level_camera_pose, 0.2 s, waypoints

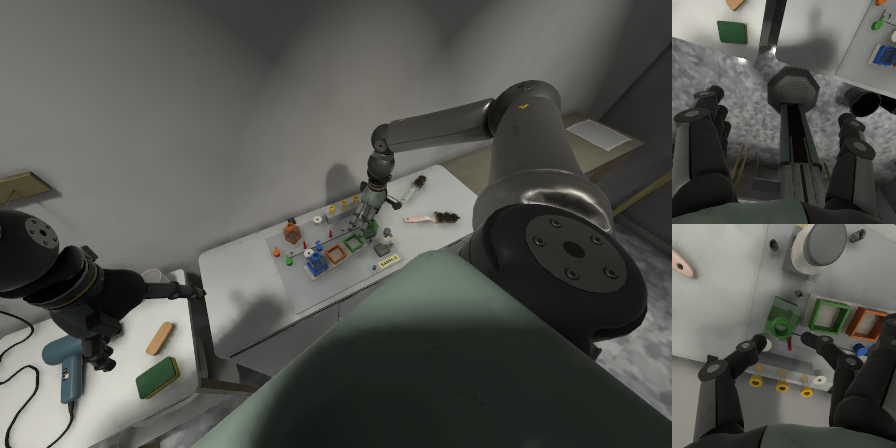R 130 673 540, 0 100 -1, -63 -1 -78, 39, tips 0 -30 144, 23 102 129, 0 27 146, -23 102 129. L -309 419 109, 0 100 0, 78 0 63, 126, tips 0 76 145, 23 -74 147, 0 -74 147, -23 -74 147. Base. Head -39 53. Camera 800, 0 80 60, 100 0 0
R533668385500600499437499422039t500500500i500500500m500500500r500500500 L423605277500600500578500563126t500500500i500500500m500500500r500500500 B500500500 E500500

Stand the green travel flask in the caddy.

R533669385501600499437500422039
